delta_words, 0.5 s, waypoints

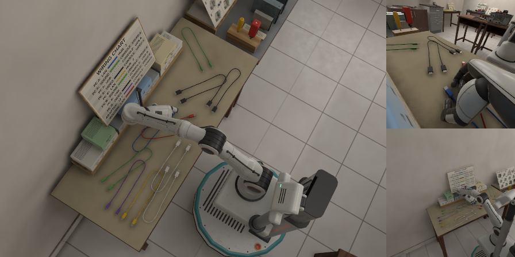R -49 1964 795, 2 89 45, 99 3 -10, 21, tips 24 37 155, 24 96 157, 9 62 106, -14 57 94, -30 55 84. Base. Camera 1973, 5 94 33, 100 -6 0

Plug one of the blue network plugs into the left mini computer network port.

R down 6 open 1t500500500i500500500m500500500r500500500l501500500 B500500500
